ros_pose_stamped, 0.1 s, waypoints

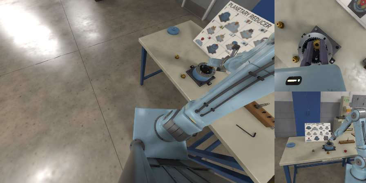R 450 -290 971, 67 -10 -73, -14 -99 0, 19. Camera 2 188 1429, 43 3 -90, 6 -100 0
pose: {position: {x: 0.4500, y: -0.2904, z: 0.9709}, orientation: {x: 0.928, y: -0.067, z: 0.365, w: 0.028}}
gripper: {position: 0.0188}

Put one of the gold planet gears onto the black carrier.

pose: {position: {x: 0.4496, y: -0.2906, z: 0.9596}, orientation: {x: 0.930, y: -0.069, z: 0.360, w: 0.025}}
gripper: {position: 0.0004}
